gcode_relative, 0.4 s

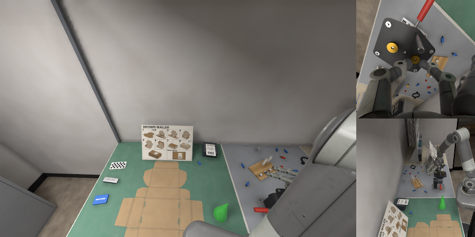R 406 -305 250, 11 -3 -99, 71 71 6, 15, tips 0 -20 176, 30 124 157, 0 18 178, -30 124 158. Base. Camera 22 181 903, 75 22 -62, 28 -96 0

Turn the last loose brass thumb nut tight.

G91 G1 X-0.6 Y-0.2 Z-10.5 A-1.5 B-1.8 C12.5 S9.2
M100 (thumb) 0.0 1.1 -0.6
M100 (index) 0.0 -0.1 1.1
M100 (middle) 0.0 -2.2 -0.4
M100 (ring) 0.0 0.8 0.2
